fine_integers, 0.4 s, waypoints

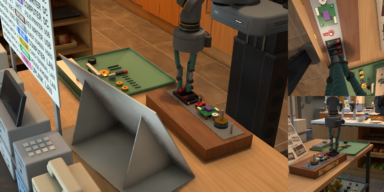R 472 220 910, 1 0 -100, 89 45 1, 22. Camera 1228 1229 1567, -44 -75 -49, -86 50 1
47237,22034,90966,16383,26761,91,2155

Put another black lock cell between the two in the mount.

47337,22027,89748,16268,26832,91,1183
